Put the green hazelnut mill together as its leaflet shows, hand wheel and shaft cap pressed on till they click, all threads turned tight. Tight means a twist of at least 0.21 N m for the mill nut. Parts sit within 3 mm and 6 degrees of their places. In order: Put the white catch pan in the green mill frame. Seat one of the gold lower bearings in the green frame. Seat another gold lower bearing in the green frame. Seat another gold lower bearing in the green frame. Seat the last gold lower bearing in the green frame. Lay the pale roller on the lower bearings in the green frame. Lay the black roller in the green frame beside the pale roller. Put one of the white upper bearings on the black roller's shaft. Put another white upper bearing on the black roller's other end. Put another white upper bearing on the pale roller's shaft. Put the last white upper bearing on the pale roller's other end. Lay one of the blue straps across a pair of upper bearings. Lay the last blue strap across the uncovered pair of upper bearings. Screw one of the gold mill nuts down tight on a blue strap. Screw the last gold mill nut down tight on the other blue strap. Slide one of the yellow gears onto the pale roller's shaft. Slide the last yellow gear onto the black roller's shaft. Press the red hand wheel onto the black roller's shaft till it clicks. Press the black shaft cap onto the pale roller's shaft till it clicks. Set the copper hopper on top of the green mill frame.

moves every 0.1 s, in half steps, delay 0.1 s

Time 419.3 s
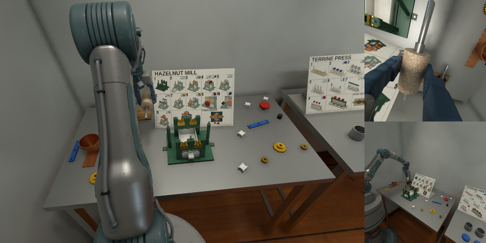C542 R451632430499600502401499489051e464528346

R567480412
R569480415
R574482421497500497500
R581488429
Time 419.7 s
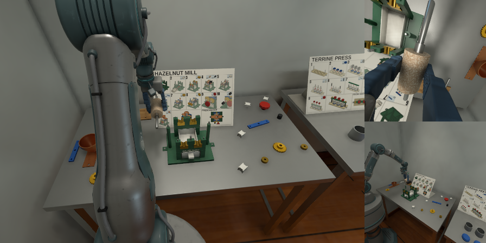C542 R467629411499600502401499489051e472515329

R589502441
R591516452
R583538470
R566556484
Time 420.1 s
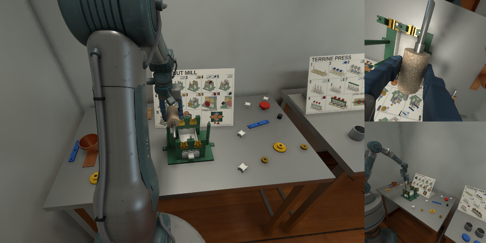C542 R483632401499600501401499489051e478512324

R540558494
R517544498
R504522499
hold
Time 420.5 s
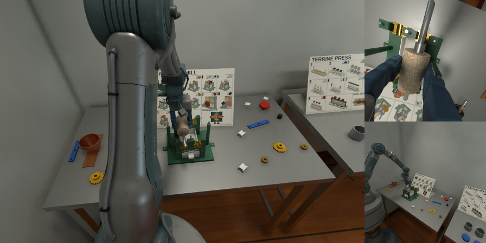C542 R491644400500600500401500489051e482515329

hold
hold
hold
R499494498500500497500
hold
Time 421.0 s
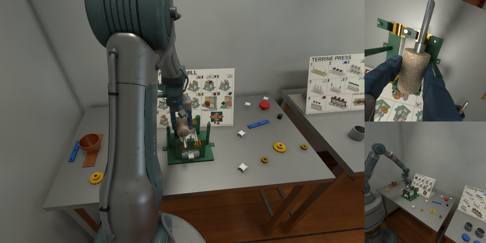C542 R491644400500600501401500489051e482516330

hold
hold
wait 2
R500504500
R500516500
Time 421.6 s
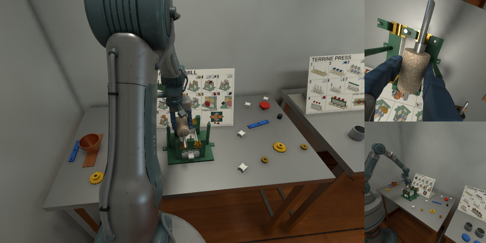C542 R491644400501600501401501489051e482516330

R500522500
R500520500
R499512498
R499506496
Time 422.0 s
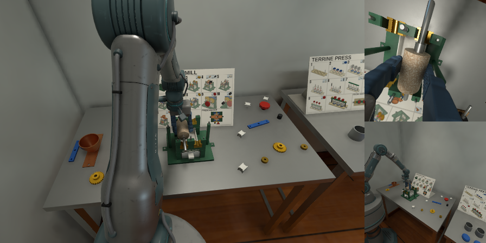C542 R491650401501600500401501489051e482518334

R500500494
R499498493
R500496494
R499496496
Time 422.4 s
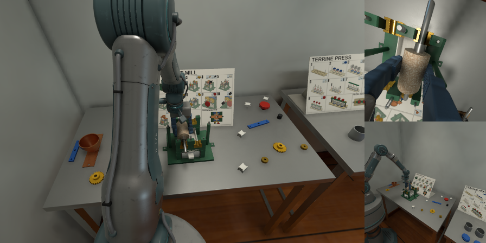C542 R491651400501600501401501489051e482518334

R500498497
R499500498
R499500498
R499500498
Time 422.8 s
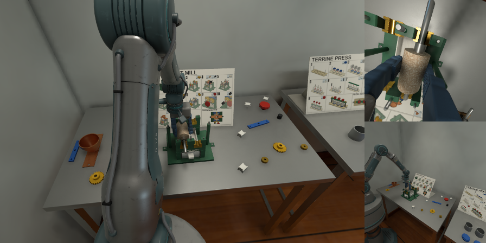C542 R491652400501600500401501489051e482519335

hold
hold
hold
R500500497498500501511
hold
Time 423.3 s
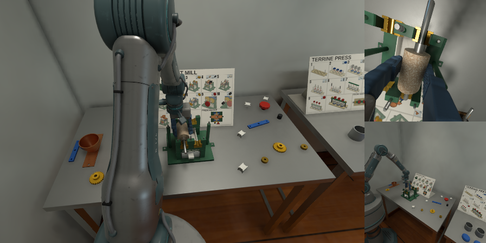C542 R491652400501600501401501489051e482519335

hold
hold
hold
hold
R499470498
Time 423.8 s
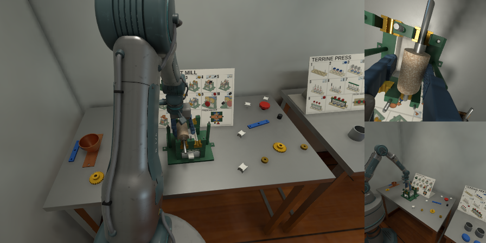C542 R491653400500600501401500489062e483519335

R496442498
R491416502
R481412509
R459424526
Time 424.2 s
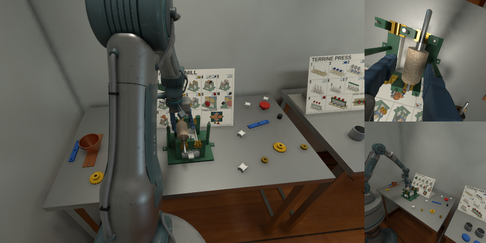C542 R490640401500600501401500489062e481514327

R439446540
R423476552
R417500554
R416518556
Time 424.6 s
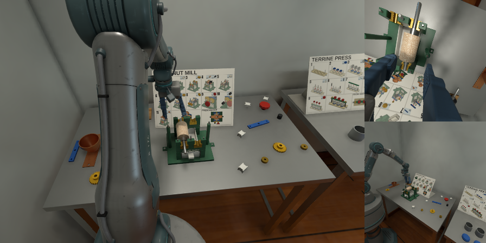C542 R479631408501600501401501489062e477515329

R416526556
R416530556
R414530557
R415530558
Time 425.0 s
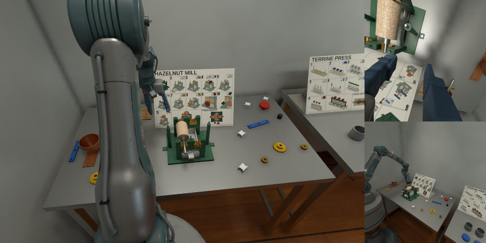C542 R459637422501600500401501489062e467525342

R416530556
R416530556
R417528557
R417528557
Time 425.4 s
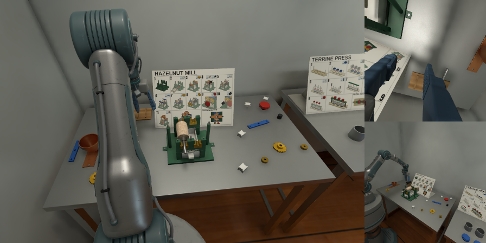C542 R443643433501600500401501489062e460533350

R417530557
R417530557501500502500
R418530556
R420528554
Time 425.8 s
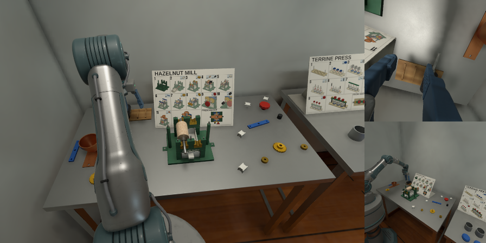C542 R426650445501600500401501490062e450549360

R427526551
R449526536501500502500
R473524518
R491514505
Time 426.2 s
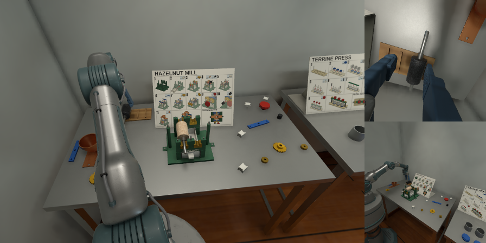C542 R410657456501600500401501490062e441572369

R498502501
hold
R503498497
hold
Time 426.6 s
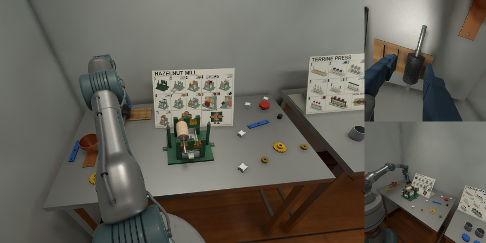C542 R409658457500600500401500490062e441573369

hold
hold
hold
R503516497
R504536499
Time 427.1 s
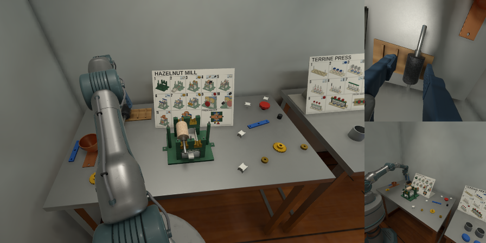C542 R409659456500600500401500490062e441573369

R504550499
R504544499
R506538498
R506532498
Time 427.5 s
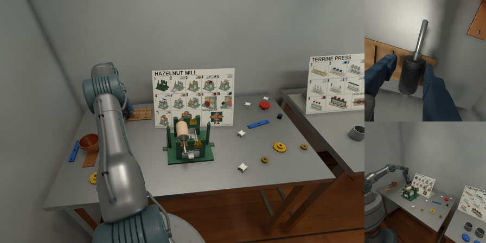C542 R409668457500600500401500490062e441577370

R503518497
hold
hold
hold
R503496497501500502460
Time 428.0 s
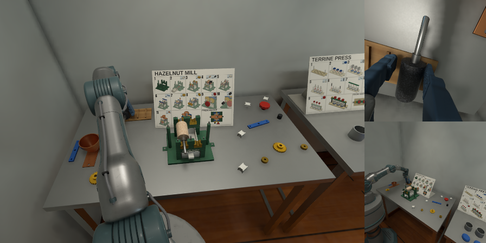C542 R409672457500600500401500490062e441580371

R503496497501500502460
R503496497500500500460
R502498496500500500460
R502498496500500500490
